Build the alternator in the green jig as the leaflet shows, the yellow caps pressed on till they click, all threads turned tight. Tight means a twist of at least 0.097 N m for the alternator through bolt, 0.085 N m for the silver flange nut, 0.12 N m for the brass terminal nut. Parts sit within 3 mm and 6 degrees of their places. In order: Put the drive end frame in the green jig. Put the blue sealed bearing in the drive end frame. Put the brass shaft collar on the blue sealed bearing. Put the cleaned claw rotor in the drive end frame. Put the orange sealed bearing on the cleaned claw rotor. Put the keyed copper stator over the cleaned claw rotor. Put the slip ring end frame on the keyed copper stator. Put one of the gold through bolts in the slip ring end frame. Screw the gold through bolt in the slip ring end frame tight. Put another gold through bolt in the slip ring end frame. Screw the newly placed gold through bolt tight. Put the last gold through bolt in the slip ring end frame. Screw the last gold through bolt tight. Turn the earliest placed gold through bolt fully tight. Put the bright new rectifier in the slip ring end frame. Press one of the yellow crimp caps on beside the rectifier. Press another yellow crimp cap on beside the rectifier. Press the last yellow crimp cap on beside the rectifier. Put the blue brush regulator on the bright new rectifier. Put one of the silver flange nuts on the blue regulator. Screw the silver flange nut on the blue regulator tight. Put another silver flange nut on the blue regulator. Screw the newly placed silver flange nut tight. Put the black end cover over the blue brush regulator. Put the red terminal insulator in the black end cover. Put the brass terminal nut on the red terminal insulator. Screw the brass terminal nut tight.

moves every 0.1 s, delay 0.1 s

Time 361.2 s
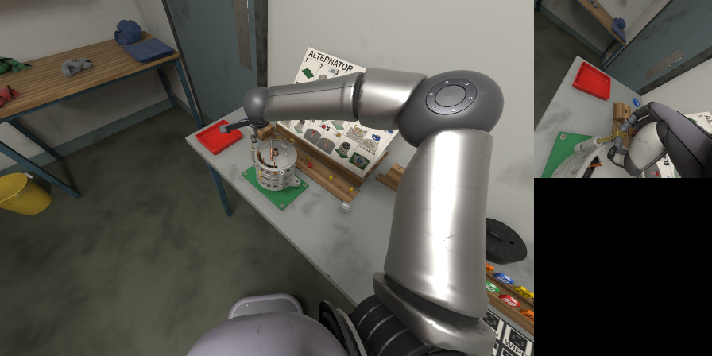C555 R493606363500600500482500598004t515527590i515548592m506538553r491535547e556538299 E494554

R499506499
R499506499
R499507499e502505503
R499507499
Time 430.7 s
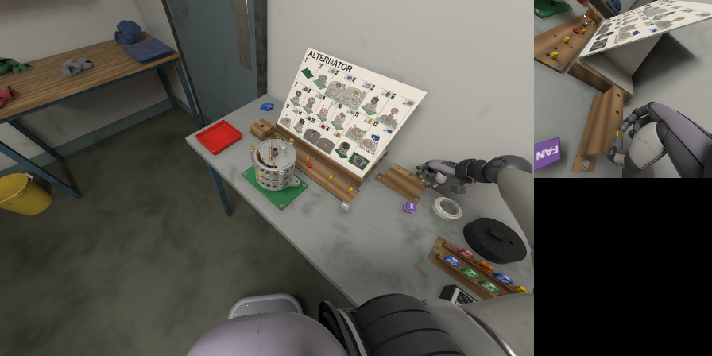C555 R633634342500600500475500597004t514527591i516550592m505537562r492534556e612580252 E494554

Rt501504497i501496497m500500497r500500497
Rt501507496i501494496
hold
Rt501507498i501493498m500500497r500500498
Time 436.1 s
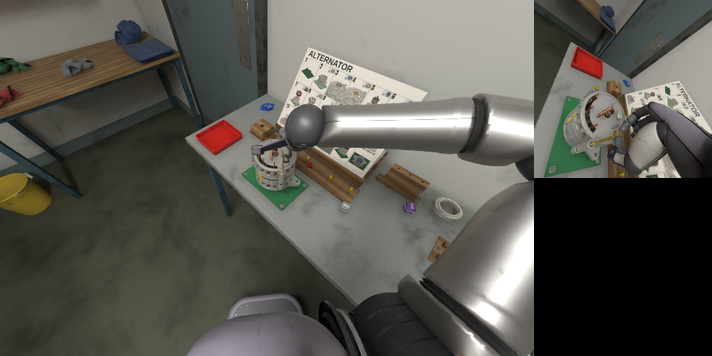C555 R516599338500600500494500600003t515527590i515548592m506538553r491536547e585538284 E494554

R499507499
R499507499
R499507499
R499507499
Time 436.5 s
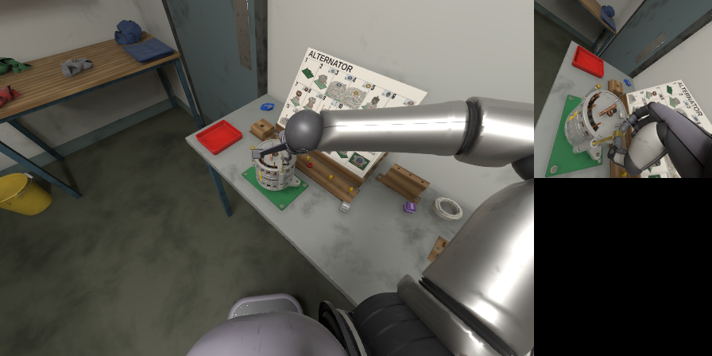C555 R516602338500600500494500600003t515527590i515548592m506538553r491536547e585539285 E494554

R499507500t500506497i502493495
R498507500
R498507500
R498507499
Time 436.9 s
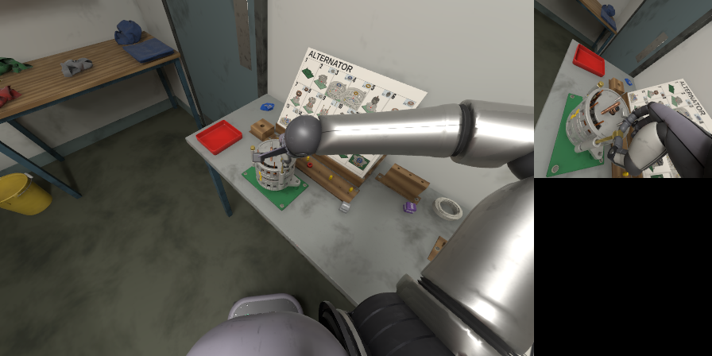C555 R516604338500600500494500600003t515527590i516548591m506538553r491536547e584539285 E494554

R499507499
R499507499
R499507499
R499507499
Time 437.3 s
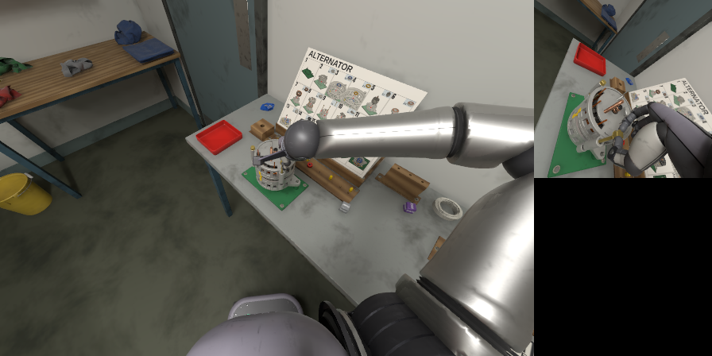C555 R516607338500600500493500600003t515527590i517548591m506538553r491536547e584540286 E494554

R499507499
R499507499
R499507499
R499507500
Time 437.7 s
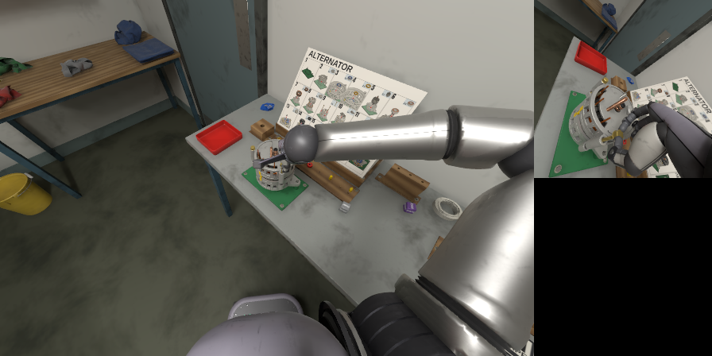C555 R516609338500600500494500600003t515527590i517548591m506538553r491536547e584540287 E494554

R499507500
R499507499
R499507499
R499507499
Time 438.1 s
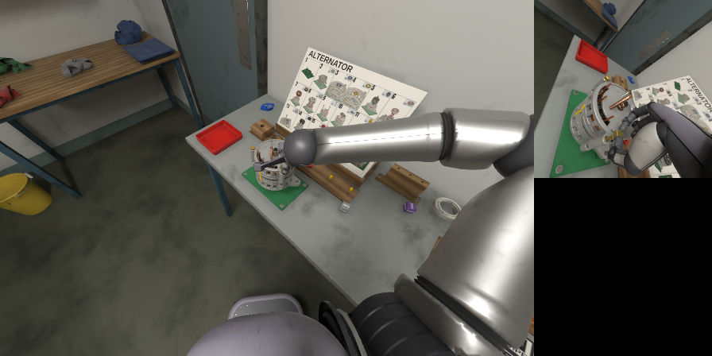C555 R516612338500600500494500600003t515527590i517548591m506538553r491536547e584541288 E494554

R499507499e500505504
R499507499e500505504
R499507500e500505504
R499507500e499504503
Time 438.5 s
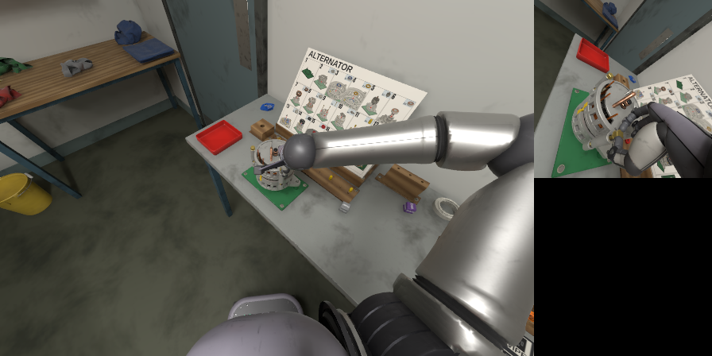C555 R516615338500600500494500600003t515527590i517548591m506538553r491536547e583543289 E494554

R499507500e499504503
R499507499
R498507499
R499499499
